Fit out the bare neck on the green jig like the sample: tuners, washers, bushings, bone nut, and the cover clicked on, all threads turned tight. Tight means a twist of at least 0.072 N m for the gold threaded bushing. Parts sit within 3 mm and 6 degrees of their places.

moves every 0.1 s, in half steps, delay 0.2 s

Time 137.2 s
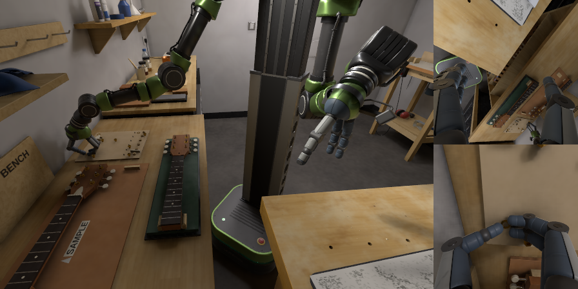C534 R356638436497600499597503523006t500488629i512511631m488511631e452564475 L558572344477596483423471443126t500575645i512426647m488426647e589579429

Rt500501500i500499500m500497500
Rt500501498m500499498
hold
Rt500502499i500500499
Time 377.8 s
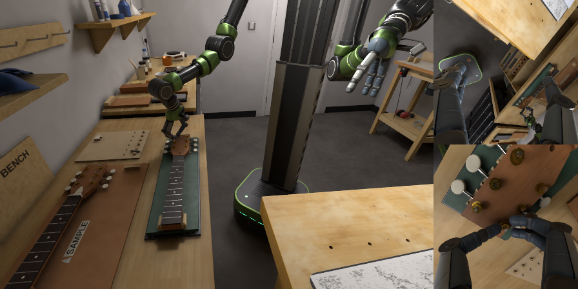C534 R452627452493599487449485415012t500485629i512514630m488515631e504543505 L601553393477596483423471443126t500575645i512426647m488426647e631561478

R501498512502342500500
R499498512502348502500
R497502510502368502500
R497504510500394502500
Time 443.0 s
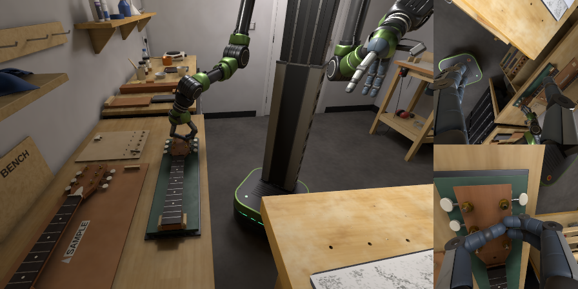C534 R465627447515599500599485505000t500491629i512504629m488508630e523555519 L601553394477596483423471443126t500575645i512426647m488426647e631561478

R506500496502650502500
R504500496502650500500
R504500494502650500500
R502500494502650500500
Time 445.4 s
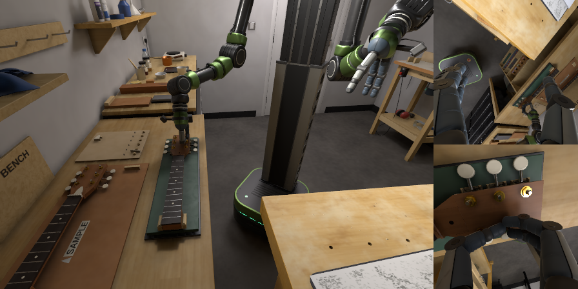C534 R463627445501599515503485599000t500491628i512504628m488509630e518554519 L601553393477596483423471443126t500575645i512426647m488426647e631561478

R502500502500480500500t500498500i500503500m500503500
R502498500500438500500t500497500i500504500m500504500
R502498498500396500500t500496500i500505500m500505500
R502498496500368500500t500496500m500503500
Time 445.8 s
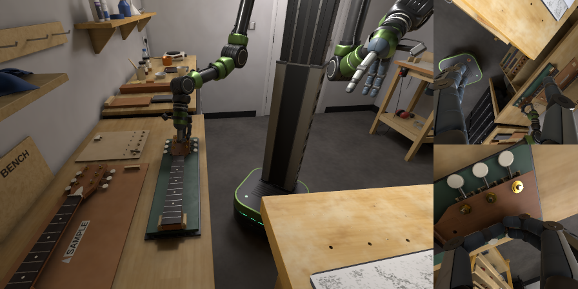C534 R464627445502599514515486598001t500490629i512505628m488510630e520555521 L601553393477596483423471443126t500575645i512426647m488426647e631561478

R502498492500350500500t500497500
R504498492498342500500t500498500
R506498492498340498500
R508496495498340498500
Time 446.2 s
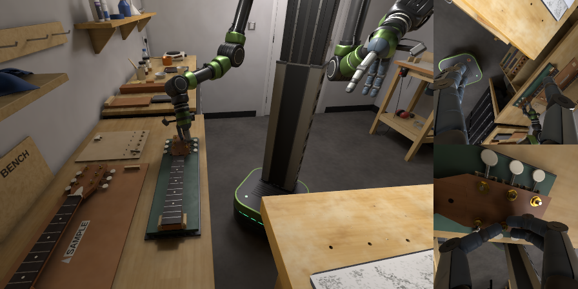C534 R464627445490599512440484578009t500485629i512509628m488514630e515552515 L601553393477596483423471443126t500575645i512426647m488426647e631561478

R508496497500340498500t500501500i500503501
R510496499500340498500
R512498501500340496500t500500501i500503502
R512498503502340496500i500502501
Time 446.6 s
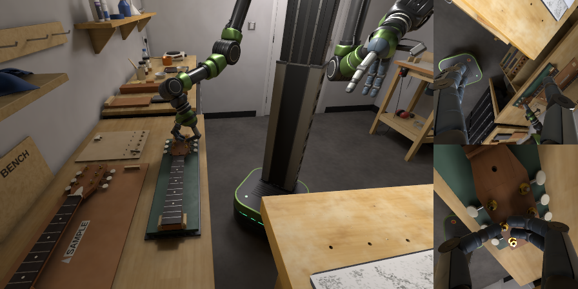C534 R464627444484599501401484503010t500486629i512511629m488514630e510547508 L601553393477596483423471443126t500575645i512426647m488426647e631561478

R510498507502342498500i500502501
R509498509502342498500
R507498508502342498500
R507496510502340500500
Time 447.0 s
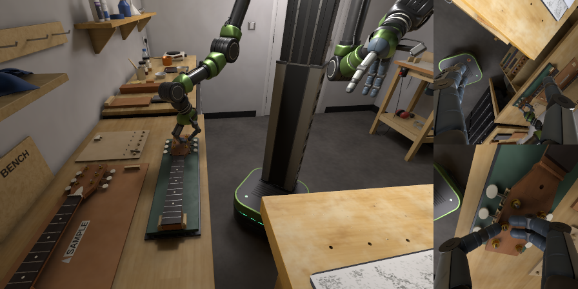C534 R466627444490599489434485427012t500485630i512514630m488514630e510545504 L601553393477596483423471443126t500575645i512426647m488426647e631561478

R505498510502340500500
R503498512502340500500
R499498512502340500500
R497498512502340500500
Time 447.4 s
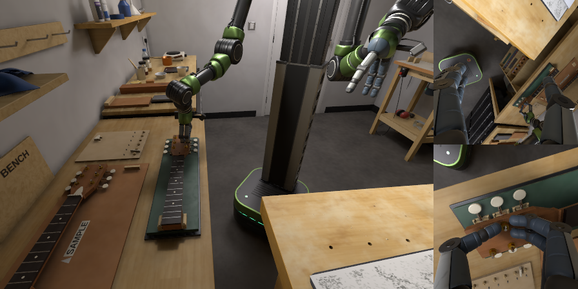C534 R467627444502599485513485402012t500485630i512514630m488514630e514548505 L601553393477596483423471443126t500575645i512426647m488426647e631561478

R495498512502340502500
R493498510502340502500
R493498510500340502500
R492498507500340502500
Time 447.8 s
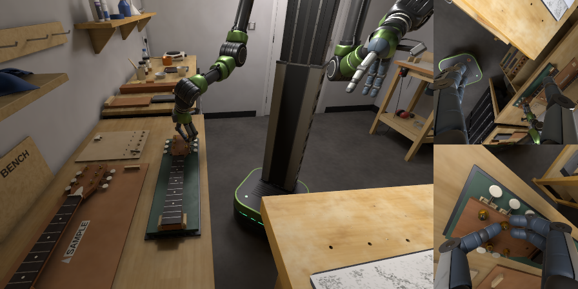C534 R466627446513599492584485447012t500485630i512514630m488514630e520552512 L601553393477596483423471443126t500575645i512426647m488426647e631561478

R492498505500342502500
R492498501498348502500
R490500499498370504500
R492502499498398504500t500504500i500496500m500496500
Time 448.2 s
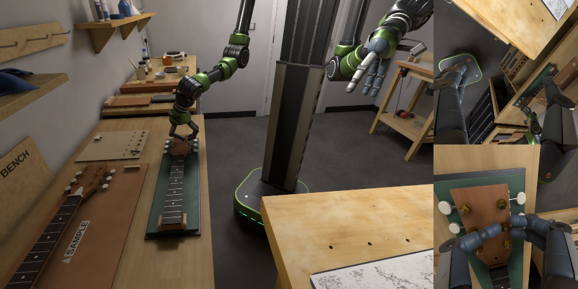C534 R465626446515599505594484529012t500485630i512514630m488514630e523555519 L601553393477596483423471443126t500575645i512426647m488426647e631561478

R494500500498436502500t500505500i500495500m500495500
Rt500505500
R500500502t500505500i500495500m500500501
R500500502500502500500t500500499i500495500
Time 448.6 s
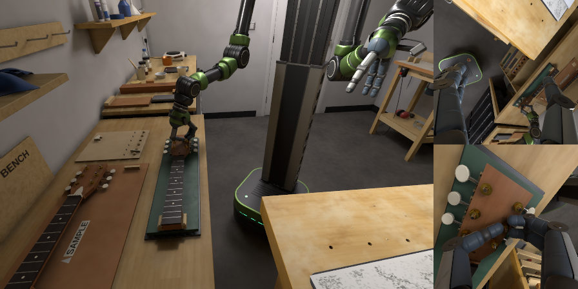C534 R464627446510599510572486568004t500489630i512510630m488511631e523556521 L601553393477596483423471443126t500575645i512426647m488426647e631561478

R502500504500530500500t500499499i500495500m500500499
R504500504500562500500t500503498i500500499m500497498
R508498504500598500500t500505498i500501499m500496498
R508498504500624500500t500504499
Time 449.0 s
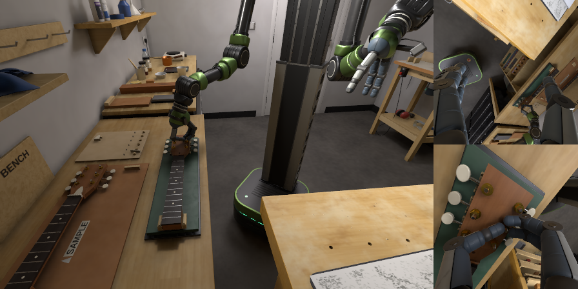C534 R464627446511599509576486563001t500490629i512505630m488511631e523556521 L601553393477596483423471443126t500575645i512426647m488426647e631561478

R508500502500640502500
R508500502500646502500t500504498i500499500m500495498
R508500501502648502500t500505497i500499499m500495497
R508500501502642502500i500498499m500494497
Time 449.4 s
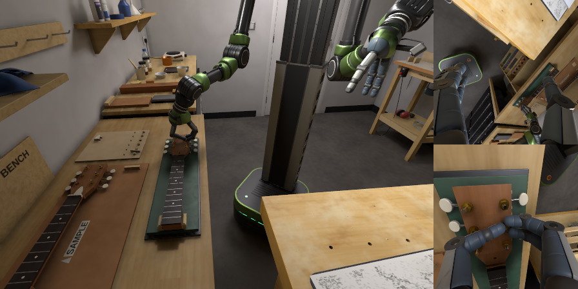C534 R466627447515599499599485494001t500491629i512506630m488511631e522554517 L601553393477596483423471443126t500575645i512426647m488426647e631561478

R504498500502604502500t500506497
R502498500502560502500m500493496
Rt500506497i500499499
Ri500499499m500492496
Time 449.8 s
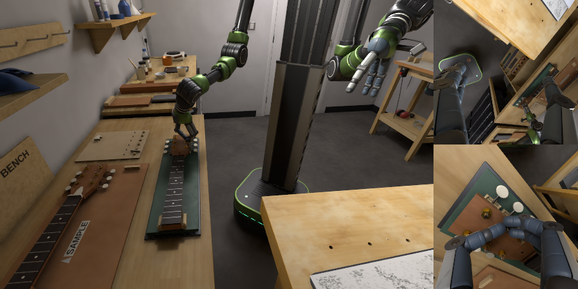C534 R466627446511599491578486439000t500492629i512505629m488512631e520552512 L601553393477596483423471443126t500575645i512426647m488426647e631561478

hold
hold
R502500500500544500500
R504500498500590500500
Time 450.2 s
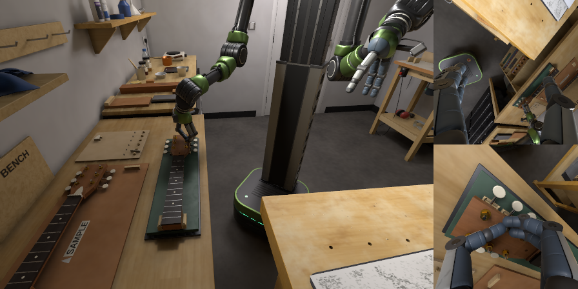C534 R466627446510599491574486435000t500492629i512504628m488512632e519552511 L601553393477596483423471443126t500575645i512426647m488426647e631561478

R504500496500628500500
R504500494500642500500
R502500494500646498500
R500500494500648498500
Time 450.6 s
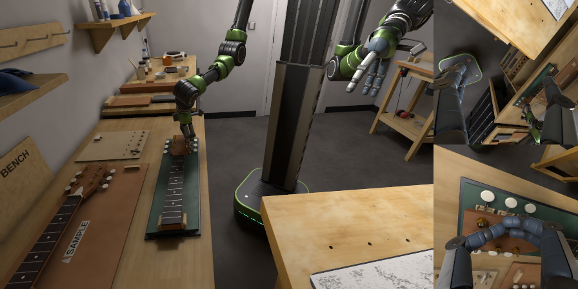C534 R467627445505599487538486409000t500492629i512504628m488512632e517550508 L601553394477596483423471443126t500575645i512426647m488426647e631561478

R498500494500648498500
R496500494502650498500
R494500496502650498500
R492500498500650498500m500491495
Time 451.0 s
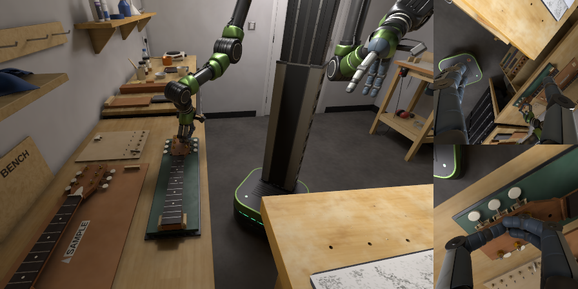C534 R467627444492599487452485414000t500492629i512504628m488512632e511545503 L601553393477596483423471443126t500575645i512426647m488426647e631561478

R492500499500650498500
R492500501498650498500
R490500503498650498500
R492500505498650500500
